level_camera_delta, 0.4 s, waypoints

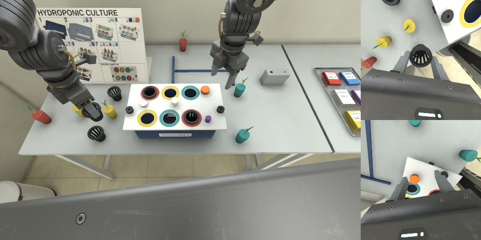R 144 423 404, 0 100 -1, 55 0 -84, 66. L -285 423 280, -1 100 0, 71 0 -70, 53. Base. Camera 1444, 0 87 49, 100 0 0

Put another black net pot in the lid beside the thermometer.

R500499500500500500500 L620473507500487500494 B500500500
